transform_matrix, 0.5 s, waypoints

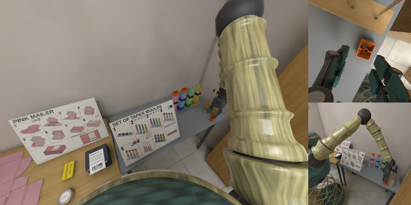R 629 -581 87, 0 0 -100, -90 -43 0, 50. Base. Camera 133 -14 721, 73 -11 -67, -15 -99 0
matrix: 0.429 -0.903 -0.002 0.629 -0.903 -0.429 0.004 -0.581 -0.005 0.000 -1.000 0.087; gripper: 0.050
base: 0.000 0.000 0.000

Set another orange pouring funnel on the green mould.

matrix: 0.381 -0.925 -0.003 0.627 -0.925 -0.381 -0.005 -0.599 0.003 0.005 -1.000 0.074; gripper: 0.049
